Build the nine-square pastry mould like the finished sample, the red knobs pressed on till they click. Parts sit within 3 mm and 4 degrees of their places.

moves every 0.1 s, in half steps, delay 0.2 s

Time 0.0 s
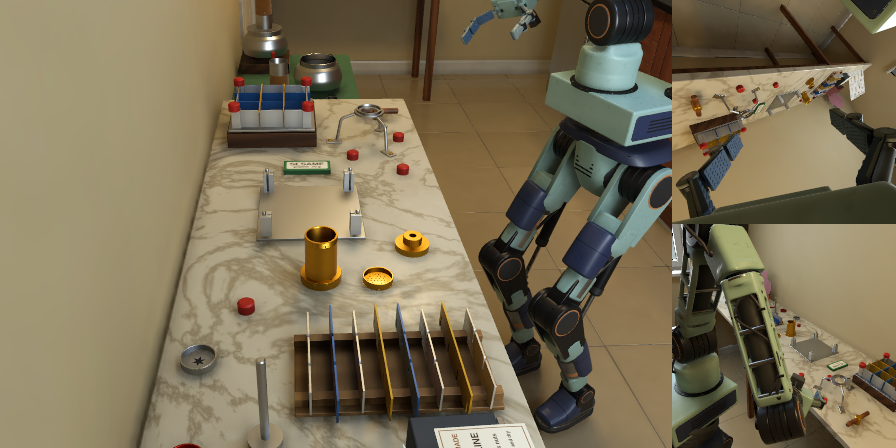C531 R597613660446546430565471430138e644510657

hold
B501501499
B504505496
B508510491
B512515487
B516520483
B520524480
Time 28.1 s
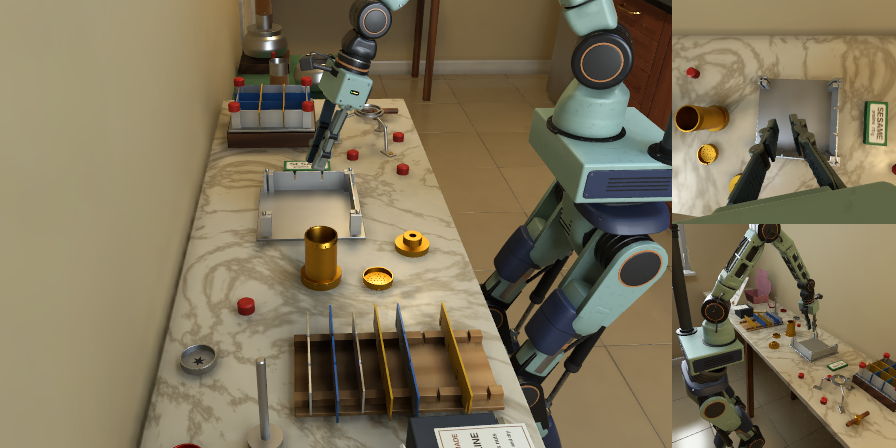C531 R492638534467593485458499591022e577512562

R516500395498466499500
R516500395499464502500
R516502395499464502500
R515500397498466499500
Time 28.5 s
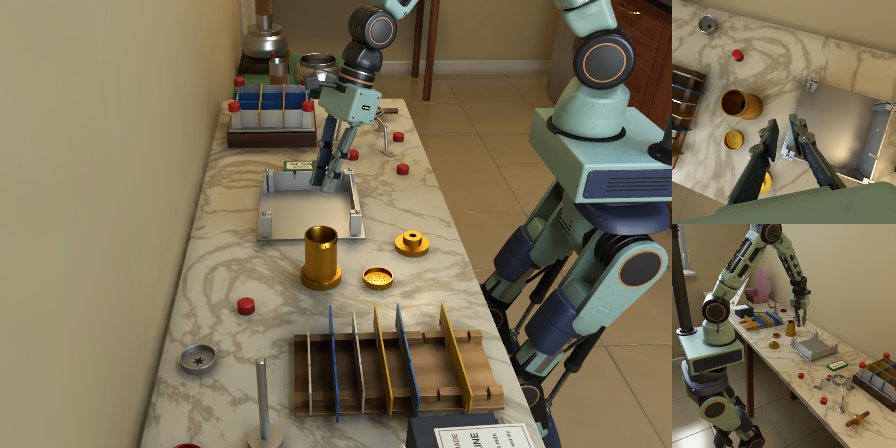C531 R496638510472593477436499577022e573514558

R515500392498466499500
R514500396500466500500
R516500395500466500500
R515500397497466501500
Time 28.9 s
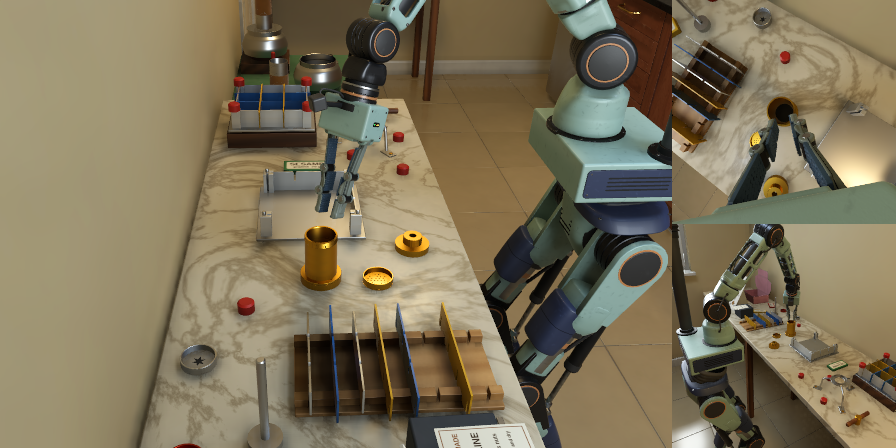C531 R499638487479593471418500558022e567518552

R517500393497464501500e461536475
R517500393498464499500
R515500392500466500500
R514500394499466502500
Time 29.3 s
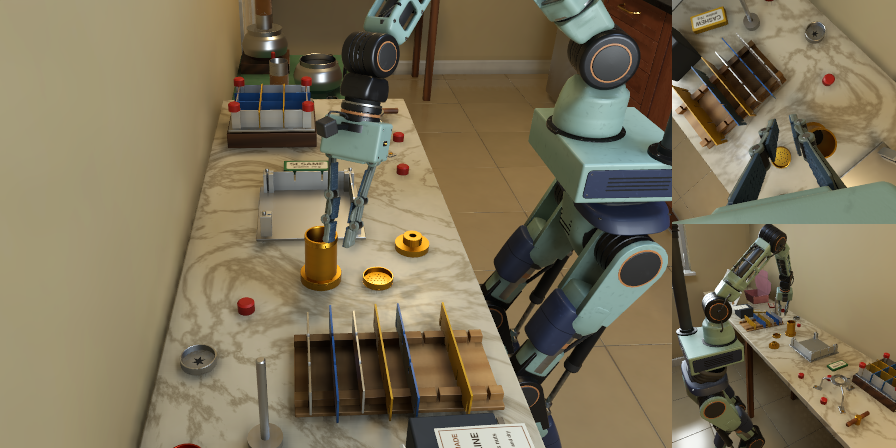C531 R503638464487593465406500534022e560525545

R516500395497466501500
R515502397498466499500
R515518401498468499500
R514536414497472501500
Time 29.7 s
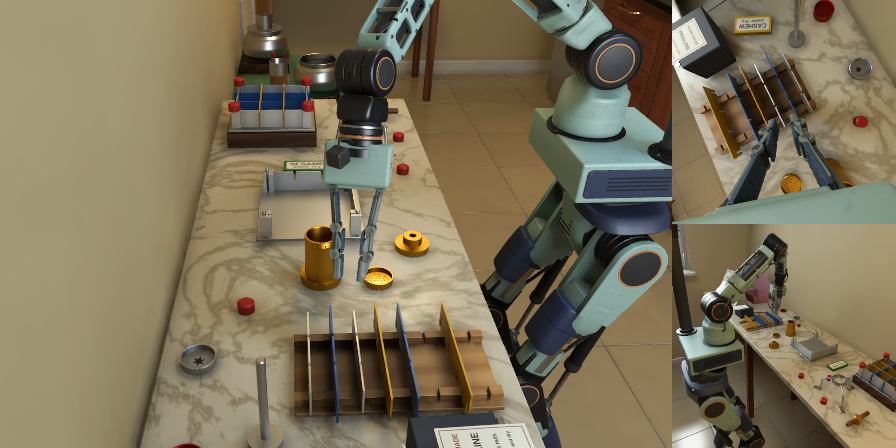C531 R506638445495593463401500513022e554532537

R508548444499482502500
R505548471499490502500
R500536491
R498520499
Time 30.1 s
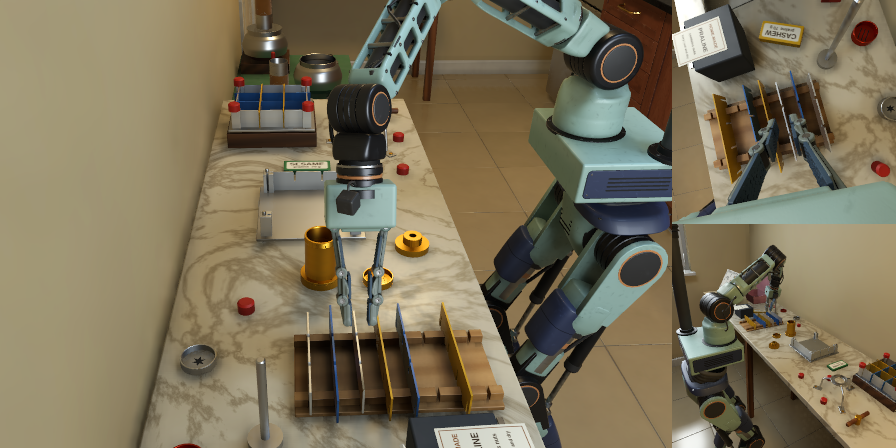C531 R509647428502593463400500494022e548546524

R500508500
hold
hold
hold
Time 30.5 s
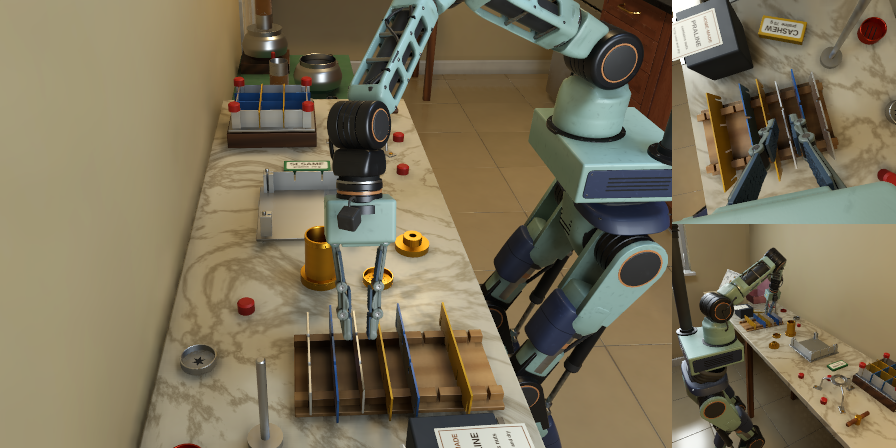C531 R509650428502593463400499494022e548547524

hold
R499518502
R499536502
R500544500
R500540500
R499528502
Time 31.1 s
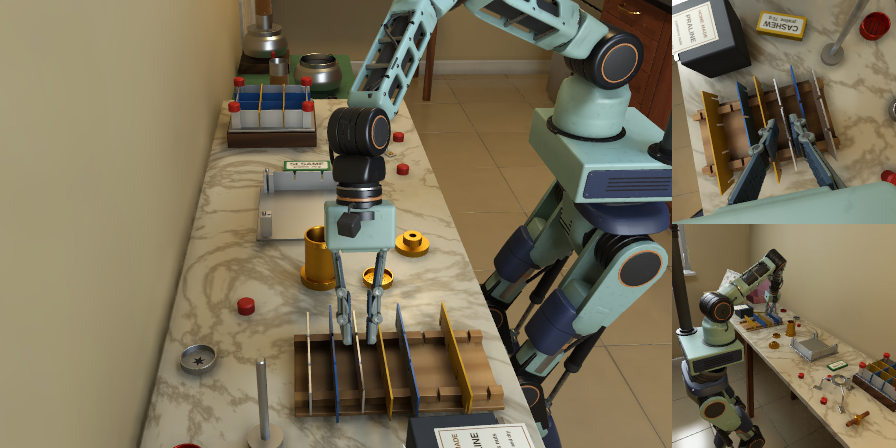C531 R509655429502593463400499494022e546550523

R498516499
R500506500
hold
hold
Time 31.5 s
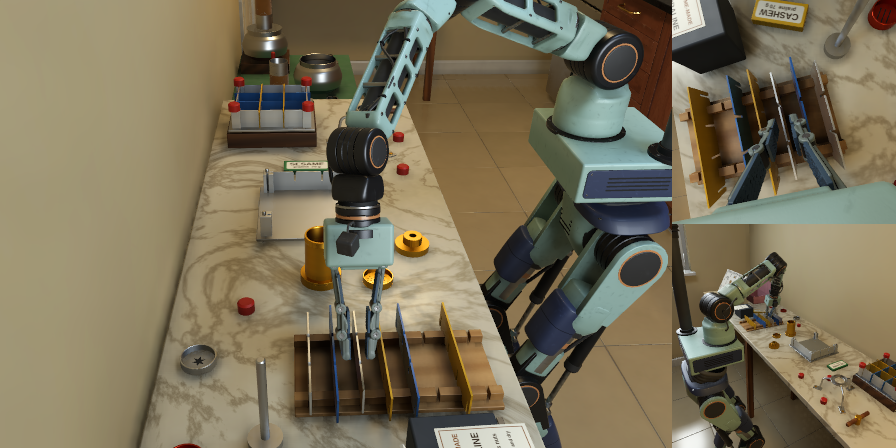C531 R509660428502593463400499494022e545553522

R498500499500500500478
hold
hold
hold
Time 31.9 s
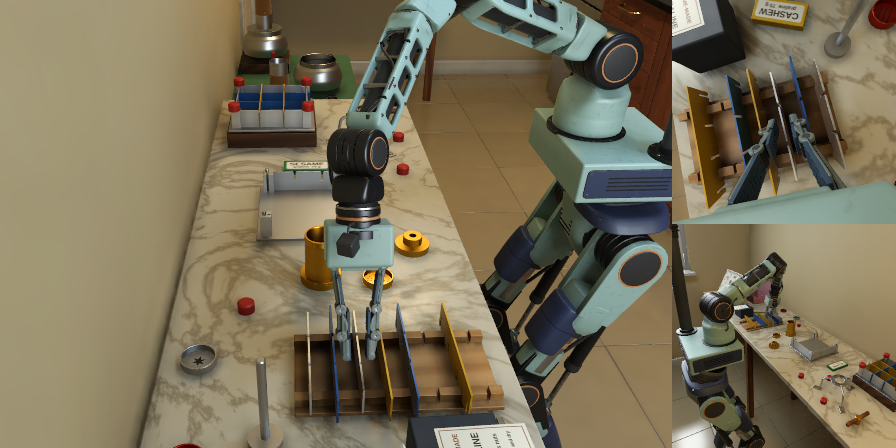C531 R509660429501593463400499494020e545553522

hold
hold
hold
hold
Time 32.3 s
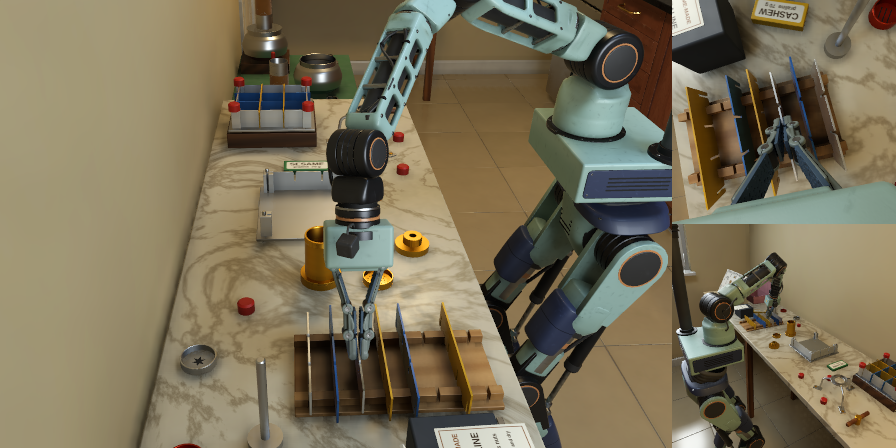C531 R509660429502593463400499494002e545553522

R502474501
R501446503
R500416504500502500500
R499404513500506500500
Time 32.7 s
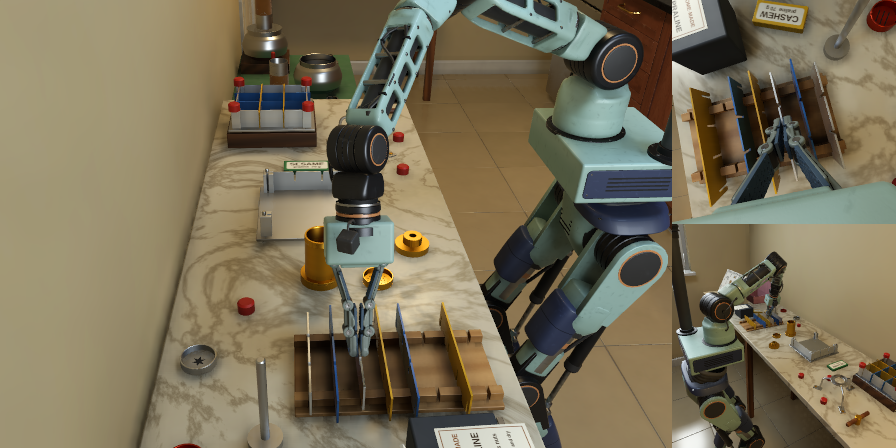C531 R509654429501593462400499494002e547549523

R493410539500518500500
R487426569501532498500e534428556
R483454592501544498500
R480478603500550500500
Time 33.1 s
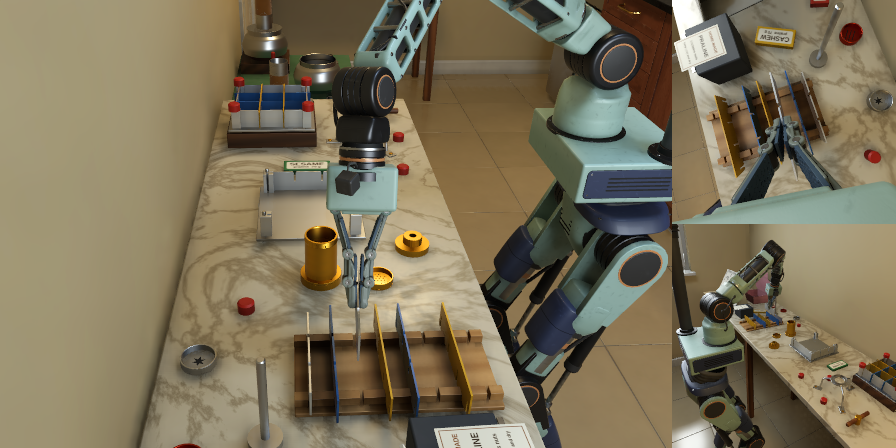C531 R507636437496593463400499508002e553535531

R478492609500552500500
R477496611501552498500
R478500609501554498500
R480500608503554499500
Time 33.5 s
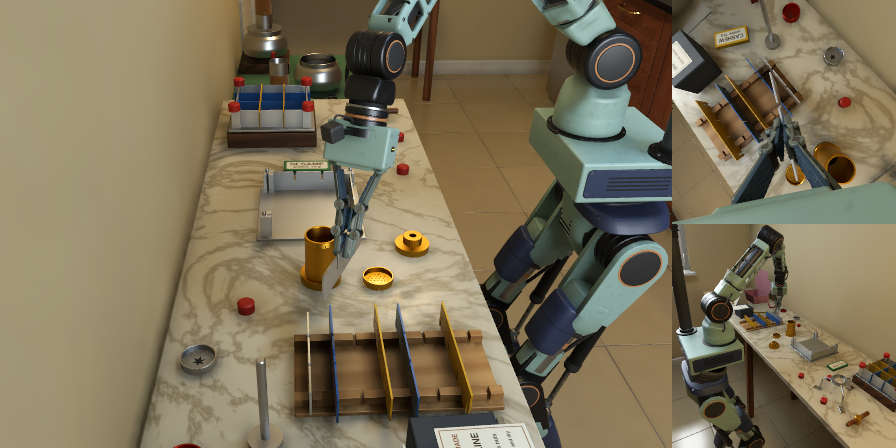C531 R503633457484592465409499541002e561524539

R479500610502552501500
R479500611502554501500
R479500610501554498500
R480498608501554498500
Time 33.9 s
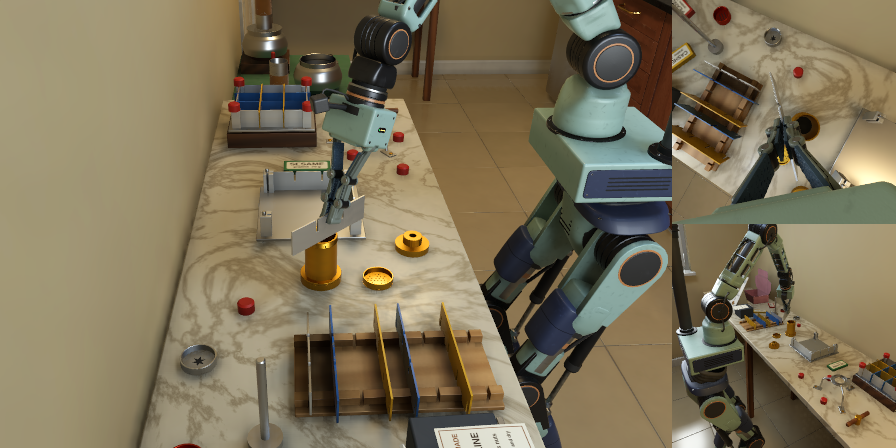C531 R498633481472592474432500573002e571515543

R479498610502552501500
R479502610502552501500
R479518605502550501500
R483538592500544500500
